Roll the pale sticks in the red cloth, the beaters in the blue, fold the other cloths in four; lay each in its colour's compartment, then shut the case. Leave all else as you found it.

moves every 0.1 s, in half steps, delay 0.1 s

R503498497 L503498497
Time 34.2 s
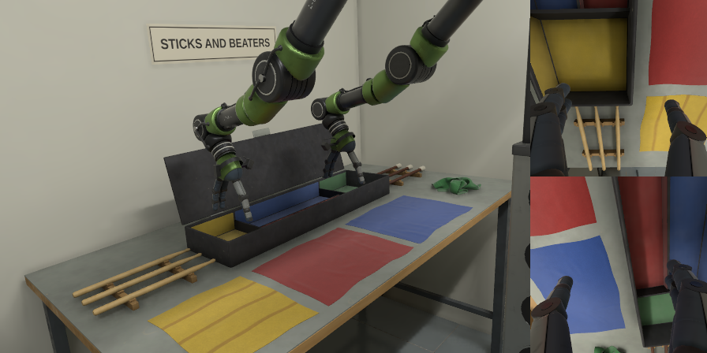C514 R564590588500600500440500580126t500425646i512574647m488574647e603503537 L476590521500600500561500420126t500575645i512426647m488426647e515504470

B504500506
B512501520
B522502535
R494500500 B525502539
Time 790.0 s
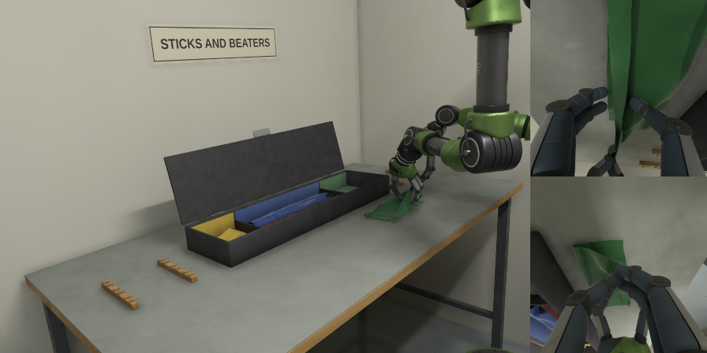C514 R636603612481597483571501429000t500498645i512504646m488503648e728553557 L620615596520596519427502569030t500524645i512477646m488477646e631555488

hold
Lt500496500i500504500m500504500
Lt500496500i500504500m500504500
Lt500496500i500504500m500504500
Lt500496500i500504500m500504500
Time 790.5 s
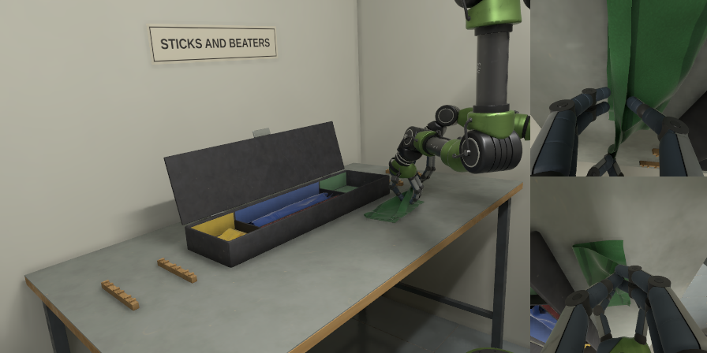C514 R636603612481597483571501429000t500498645i512504646m488503648e728553557 L619615596520596519427502569021t500519645i512481646m488481646e631555488

Lt500496500i500504500m500504500
Lt500496500i500504500m500504500
Lt500496500i500504500m500504500
Lt500496500i500504500m500504500
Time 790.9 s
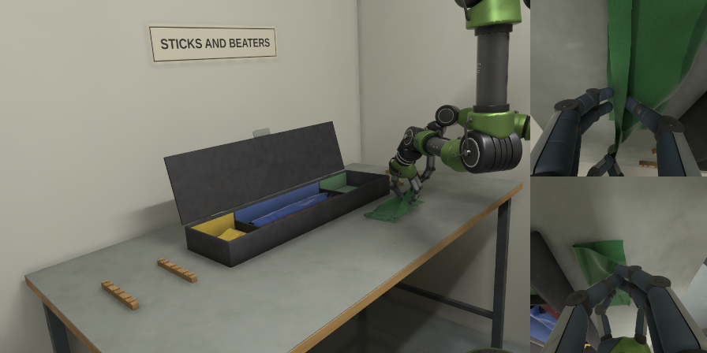C514 R636603612481597483571501429000t500498645i512504646m488503648e728553557 L619615596520596519427502569011t500514645i512486646m488486646e631555488

Lt500496500i500505500m500505500
Lt500496500i500505500
Lt500496500i500505500m500505500
Lt500496500i500505500m500505500
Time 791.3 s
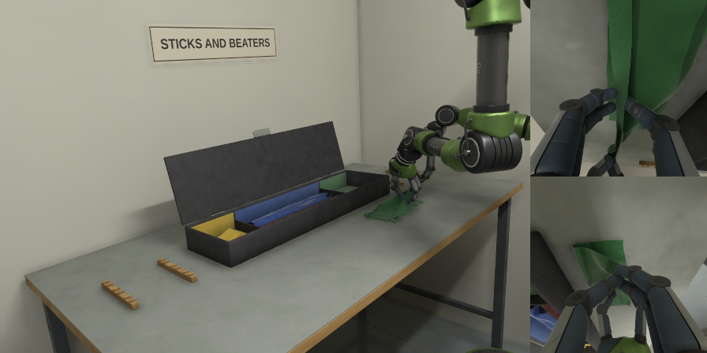C514 R636603612481597483571501429000t500498645i512504646m488503648e728553557 L619615596520596519427502569002t500510645i512491647m488490646e631555488

Lt500496500i500505500m500505500
Lt500495500i500505500m500505500
Lt500495500i500506500m500506500
Lt500498499i500503499m500502499
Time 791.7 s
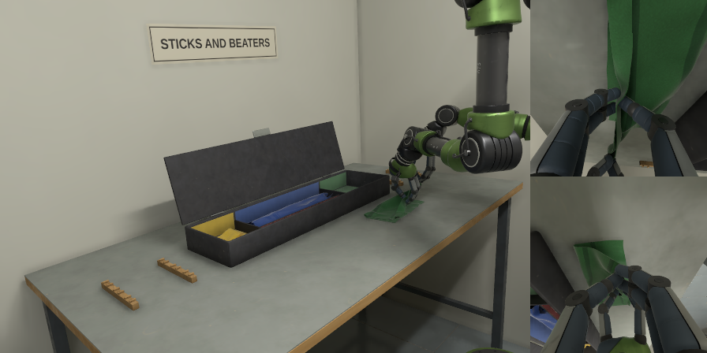C514 R636603612481597483571501429000t500498645i512504646m488503648e728553557 L619615596520596519427502569000t500507646i512495648m488494648e631555488

Lt500486493i500512495m500512495
Lt500475485i500520489m500520489
Lt500469479i500526485m500525485
Lt500470480m500524486
Lt500471481
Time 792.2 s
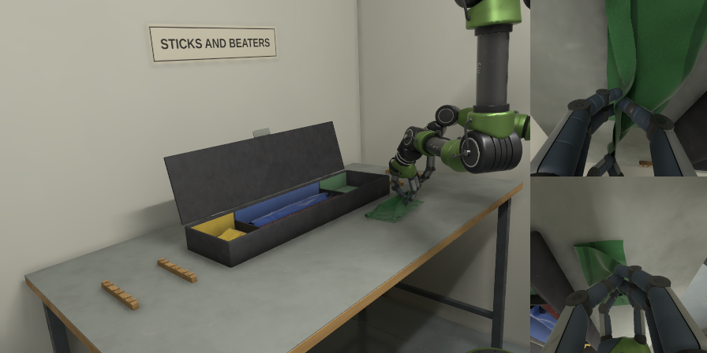C514 R636603612481597482571501429000t500498645i512504646m488503648e728553557 L619615596520596519427502569000t500505645i512497647m488497646e631555488

Li500524486
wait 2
Rt500523485i500482489m500478487 L500498500
Rt500505495i500497496m500495495 L500496500
Rt500484500i500515500m500514499 L500494500
R501496499t500478501i500516500m500520499 L500492500
Rt500474502i500522501m500523500 L499492499
R503494500t500485501i500513500m500514500 L499490499
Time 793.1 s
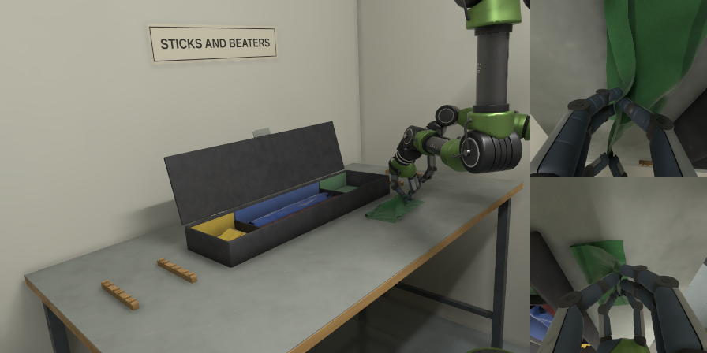C514 R636603612481597482571501429017t500483645i512516646m488516646e728553557 L619614596520596519427502569000t500504645i512497647m488498646e631555488

R504492502501500499500t500495500i500507500m500505500 L497490500499498501500
R505486503500502497500i500501500 L499488501497498503500
R507482505t500501500 L499486501497500505500
R508478506501502499500 L499484501497500505500
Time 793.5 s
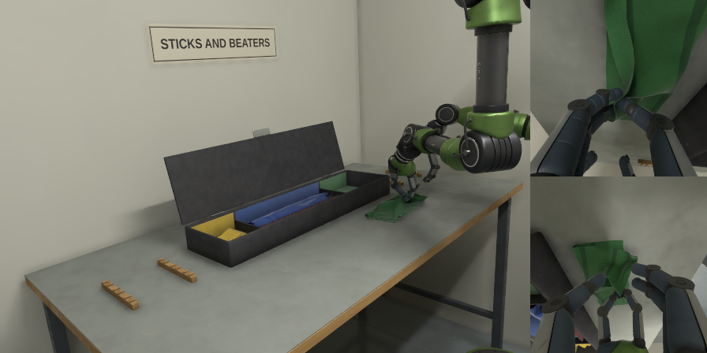C514 R636601612481597483571501429035t500473645i512526646m488525646e727553557 L619613597520596518427502568000t500504645i512497647m488498646e631555489

R509476508503502497500 L499484501494500505500
R511472509503504497500 L499482501494500505500
R513472512502506496500 L499482501493500507500
R520472517503508495500 L497480503494500508500
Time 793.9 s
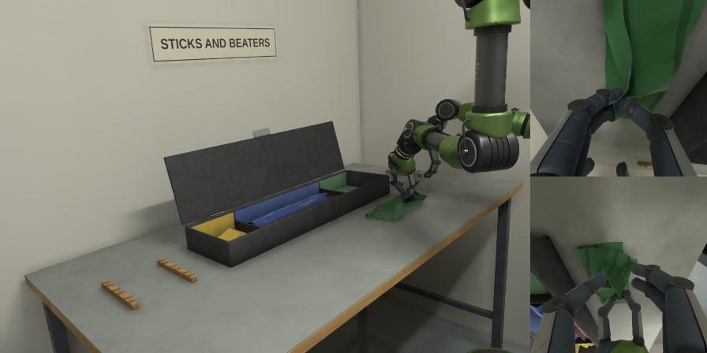C514 R637598614482597484570501428035t500473645i512525646m488525646e727553557 L618610597517597516427502568000t500504645i512497647m488498646e631555490

R530478524503512492500 L497480503492500509500t500472482
R539484535505518490500 L497480503492500509500
R546492540505522488500 L497478503491500508500
R548494543506524489500 L497478503491500508500
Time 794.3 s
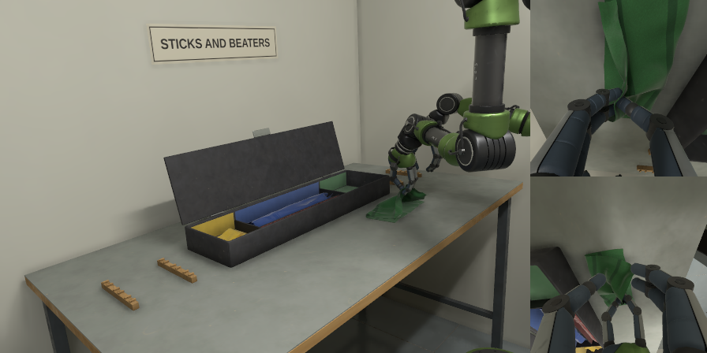C514 R643594619486598487563499423035t500473645i512525646m488525646e726553556 L617607598511599511427501568000t500504645i512497647m488497646e630555494

R548494543506524489500 L497478503492500509500
R547494541506522489500 L497480500492500509500
R540496534506518489500 L497482500492500509500
R531496526505514490500 L497486500
